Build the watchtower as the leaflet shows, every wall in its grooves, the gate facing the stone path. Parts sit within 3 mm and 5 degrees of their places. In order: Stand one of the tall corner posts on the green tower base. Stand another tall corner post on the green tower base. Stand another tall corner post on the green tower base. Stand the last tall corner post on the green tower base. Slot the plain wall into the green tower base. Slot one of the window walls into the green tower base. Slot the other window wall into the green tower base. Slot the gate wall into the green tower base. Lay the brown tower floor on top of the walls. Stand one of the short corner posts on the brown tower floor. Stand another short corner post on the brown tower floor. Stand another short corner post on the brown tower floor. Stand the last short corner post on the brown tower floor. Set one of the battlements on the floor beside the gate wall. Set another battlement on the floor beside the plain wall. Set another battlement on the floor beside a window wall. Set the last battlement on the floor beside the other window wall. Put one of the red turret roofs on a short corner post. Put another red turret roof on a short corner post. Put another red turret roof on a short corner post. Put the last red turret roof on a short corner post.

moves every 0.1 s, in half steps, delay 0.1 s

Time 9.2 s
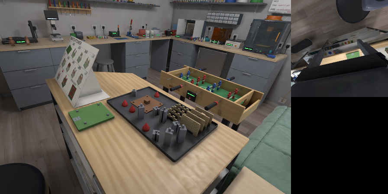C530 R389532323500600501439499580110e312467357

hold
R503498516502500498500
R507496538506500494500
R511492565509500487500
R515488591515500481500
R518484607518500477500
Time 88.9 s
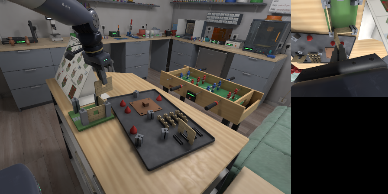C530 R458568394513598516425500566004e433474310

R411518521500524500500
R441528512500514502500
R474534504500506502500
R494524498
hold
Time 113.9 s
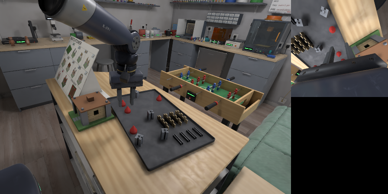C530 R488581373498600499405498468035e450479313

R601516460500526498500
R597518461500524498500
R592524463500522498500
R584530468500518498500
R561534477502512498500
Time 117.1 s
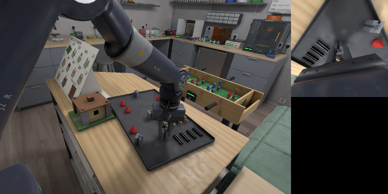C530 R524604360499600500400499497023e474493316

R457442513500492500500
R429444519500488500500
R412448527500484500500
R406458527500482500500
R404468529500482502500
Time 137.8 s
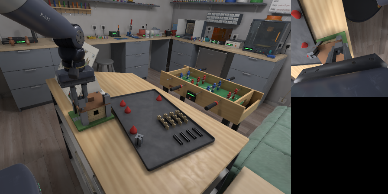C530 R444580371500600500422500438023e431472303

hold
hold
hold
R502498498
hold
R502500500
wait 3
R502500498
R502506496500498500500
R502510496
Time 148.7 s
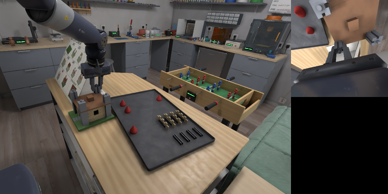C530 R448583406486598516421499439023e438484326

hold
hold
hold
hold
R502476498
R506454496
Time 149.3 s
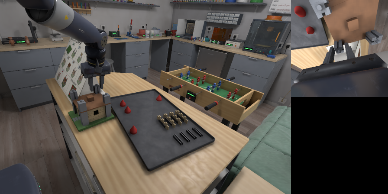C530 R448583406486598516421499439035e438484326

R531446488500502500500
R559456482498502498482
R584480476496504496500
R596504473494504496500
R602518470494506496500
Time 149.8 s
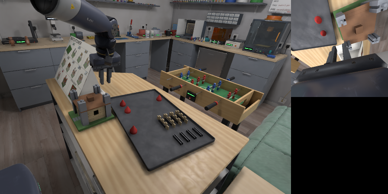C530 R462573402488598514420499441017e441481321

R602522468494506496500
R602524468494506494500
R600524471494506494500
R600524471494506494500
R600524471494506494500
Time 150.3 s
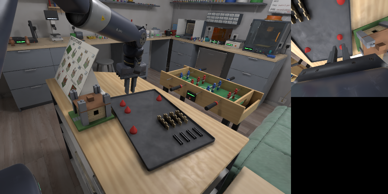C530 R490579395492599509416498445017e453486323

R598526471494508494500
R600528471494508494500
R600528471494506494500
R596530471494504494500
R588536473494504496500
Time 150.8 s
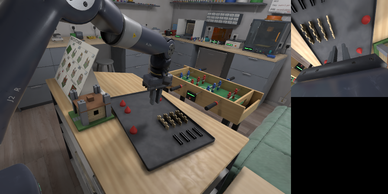C530 R517587388497600503413499450017e467495326

R576538476496504496500
R553538482498504496500
R529534490
R512520495
R502506498
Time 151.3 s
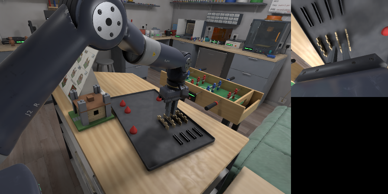C530 R532597383499600500412499453017e478506328

hold
hold
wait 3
R498496500
hold
hold
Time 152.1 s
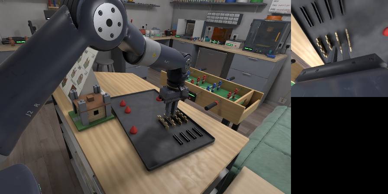C530 R532597384499600500412499453017e478506328

hold
R500512496
R500526496
R500532496
R500526498
R500514498
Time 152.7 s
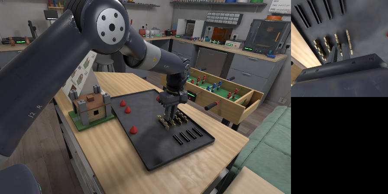C530 R532603384499600500412499453017e479508329

hold
hold
R498500498500500500483
hold
hold
R500498498
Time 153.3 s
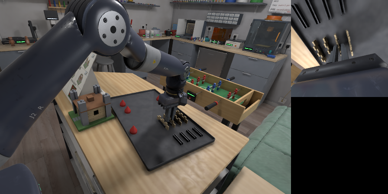C530 R532604384499600500412499453007e479509329

hold
hold
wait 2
R498474498
R492450497
R464430497500498500500
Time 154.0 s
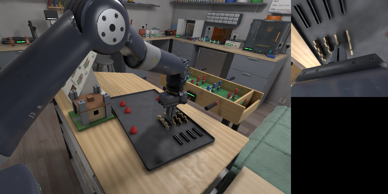C530 R532601384499600500412499453004e479508329

R436430497
R415432496500496500500
R407444495498494500500
R402452497498494500500
R398460498500494502500
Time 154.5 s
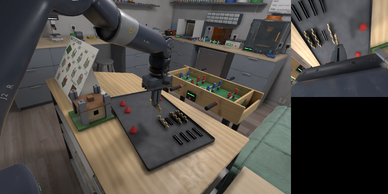C530 R512584383500600499414500450004e465492323

R397462496500494502500
R397462494500494502500
R397462496500494502500
R395462496500494500500
R395464496500494500500
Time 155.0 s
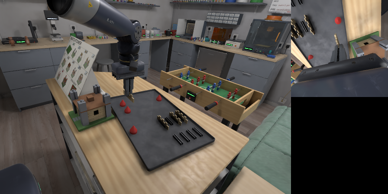C530 R484574382500600500417499445004e449480316

R395464496500494502500
R395464496500494502500
R397468496500494502500
R393474496500494502500
R395486496498494502500
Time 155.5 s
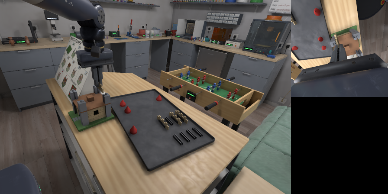C530 R456565381500600500420500440004e435474307

R405510495500494500500
R421534496500496500500
R456546497500498502500
R484544499
R500526498
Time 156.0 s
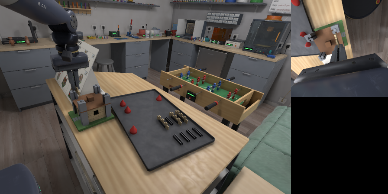C530 R437572380500600499422499437004e429473306

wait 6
R502500498
hold
hold
hold
R500500498
R500504498
R502508498
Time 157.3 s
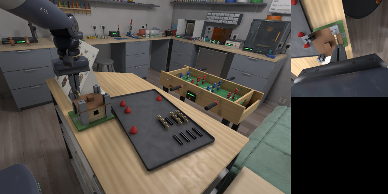C530 R437574380499600499422499437004e429473308

R502508498500500498500
R500508498
R500508498
R502506498
hold
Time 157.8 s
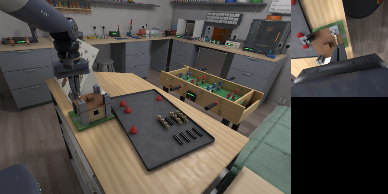C530 R437577380500600499422499437004e429474309

hold
hold
R500518498
R500536498
R500536498
R500526498
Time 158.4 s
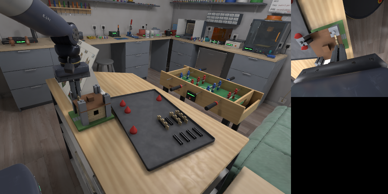C530 R437581380500600499422499437004e429475311

R500512498
R502504498
hold
hold
R500498498
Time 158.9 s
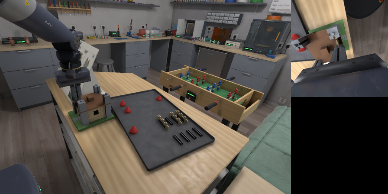C530 R437584380500600499422499437004e429476313

R500498498500500500514
hold
hold
hold
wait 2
R502474498
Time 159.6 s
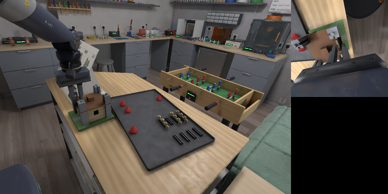C530 R437584380500600499422499437018e429476313

R508450497
R536438497500502500500
R568444497500504500500
R594462497500504500500
R604490496500506500500
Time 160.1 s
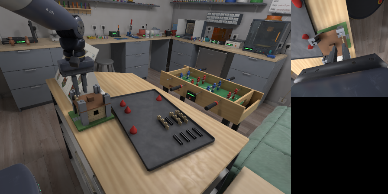C530 R444573380500600499421499438018e431473308

R608510496500506500500
R610518496500506500500
R606522496500508500500
R606524496500508498500
R608524496500506498500
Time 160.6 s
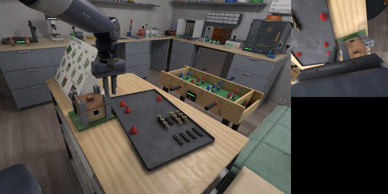C530 R473575380499600499418498443018e442477312

R606524496500506498500
R606526496502508500500
R606528496502508500500
R604530496500506498500
R602536496500506498500
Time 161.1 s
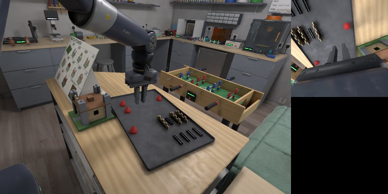C530 R502582380498600500414498449018e458485319

R590546497
R574552499502504498500
R548550498500504498500
R524542498
R508524499
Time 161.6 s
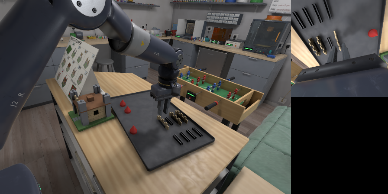C530 R524594379499600499412499453018e472498325

hold
hold
R498498498
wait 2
R498498498
hold
R498498498
hold
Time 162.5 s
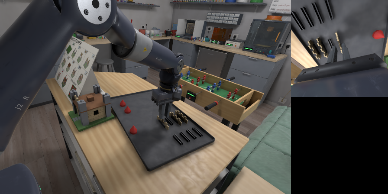C530 R525598380499600499412499453018e473500325

hold
R498512498502500500500
R498524496
R500530496
R500526498
R498514500
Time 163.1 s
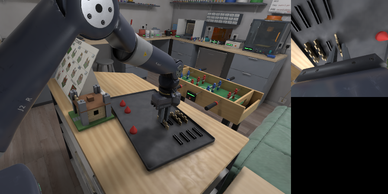C530 R525603379499600500412499453018e474501326

hold
R500498498
R500498498500500500483
hold
hold
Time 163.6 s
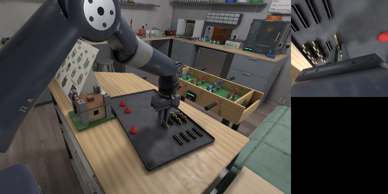C530 R525604379499600500412499453011e475502327

hold
hold
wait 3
R498478498
R490456499
R464440507500498500500
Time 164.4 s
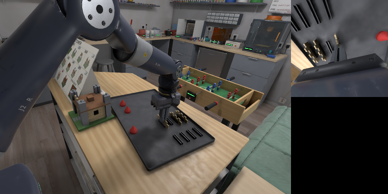C530 R524601380499600500412499453004e474501326

R437438515500496500500
R419442518500494500500
R413450520500494502500
R409454521500492502500
R409456521500492502500
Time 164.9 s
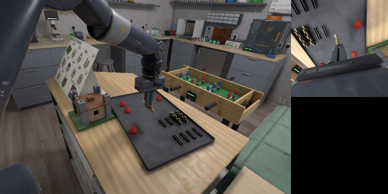C530 R505586384499600500414499449004e462491323

R409458521500492500500
R407460521500492500500
R407460521500492502500
R409460521500492502500
R407464521500492500500
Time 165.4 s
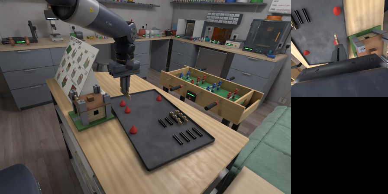C530 R480575390499600500418499442004e448483321

R407468521498494500500
R409476521498494502500
R419490518500494502500
R449510510
R476526504
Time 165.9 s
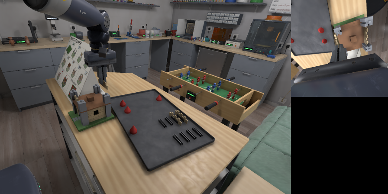C530 R457570396499600499422499438004e438480320

R494520500
R500506498
hold
hold
R502498498
hold
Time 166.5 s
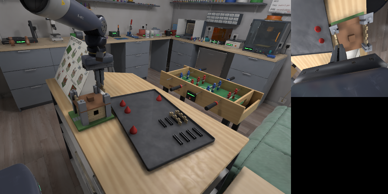C530 R456574396499600499422499438004e437481322

R502498498
R502498498
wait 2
R502500498
R502502498
R500506496
R500508496
R500508498
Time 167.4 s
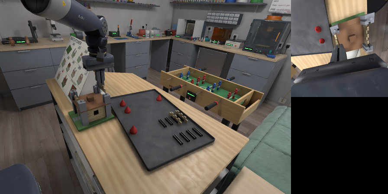C530 R456575396499600499422499438004e437481322

R500508498
R500508498
hold
hold
hold
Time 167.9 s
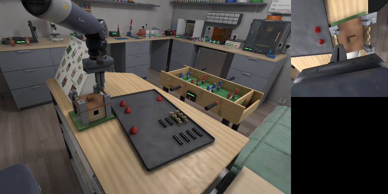C530 R456577396499600499422499438004e438482323

hold
R500518498
R500536498
R502536498
R502526496
hold
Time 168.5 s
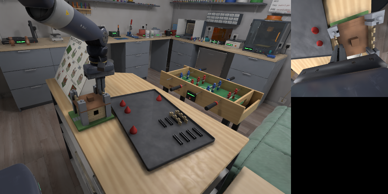C530 R456583396499600499422498438004e438483325

R500502498
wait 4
R500500498
hold
hold
R500498498
R500498498500500500514
hold
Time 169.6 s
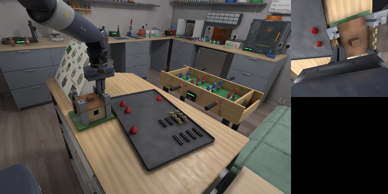C530 R456584396499600499422499438004e438484326

R500498498
hold
hold
hold
R500476498
R508454497
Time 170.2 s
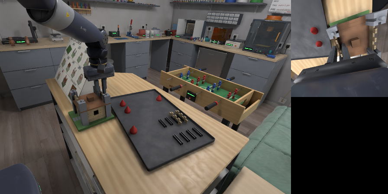C530 R456584396499600499422498438018e438484326

R538448493500502500500
R569458489500504500500
R591476487500506500500
R601496487500506500500
R603510486500506498500
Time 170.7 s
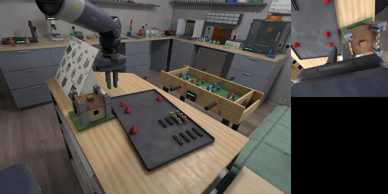C530 R472574395499600499420498440018e443482322

R601514487500506498500
R601516487500506500500
R599518487500506500500
R601520487502508498500
R601520487502508498500
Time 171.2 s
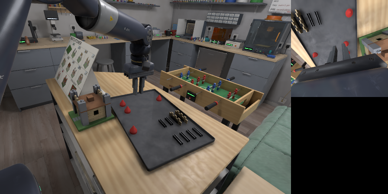C530 R499579392499600499417498445018e456489325

R601522487500506500500
R599524487500506500500
R597528487502506498500
R593532487502506498500
R583540488500506500500
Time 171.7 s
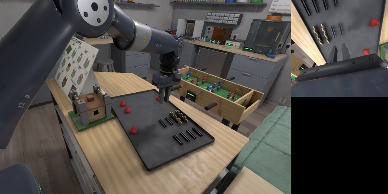C530 R526586389499600500413499450018e472501328

R570548491500506500500
R542546495
R520540497
R506520498
hold
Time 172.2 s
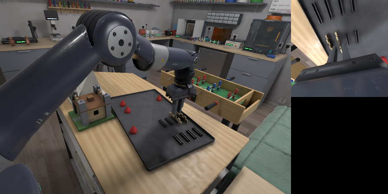C530 R539597388499600500412499453018e482514331

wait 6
R498498498
hold
hold
R500512500
R500526500
R498532498
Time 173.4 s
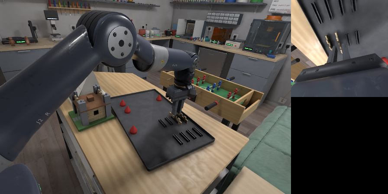C530 R540598388499600500412499453018e482515331

R498524498
R500514498
R500504498
hold
R500498498500500498483
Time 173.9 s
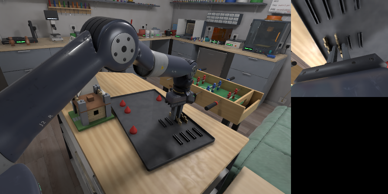C530 R539604388499600500412499453018e483517332

hold
hold
hold
hold
hold
